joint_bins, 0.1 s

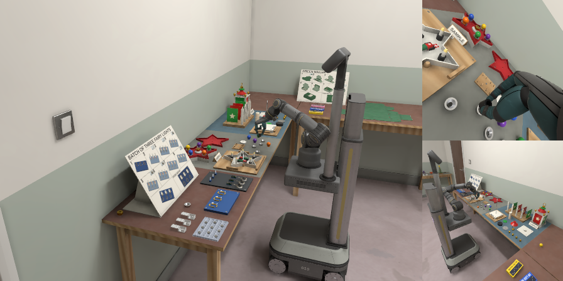R joints 71 -67 45 135 65 72 -42, 357 60 893, 0 -1 -100, 100 0 0, 5, tips 13 26 105, 13 49 106, 5 38 53. Torso joints 350. Base. Camera -66 2040 1640, 32 -87 -37, -94 -35 -1

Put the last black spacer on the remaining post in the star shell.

130 132 137 121 140 135 111 0 128 128 128 128 128 128 128 128 128 128 128 128 128
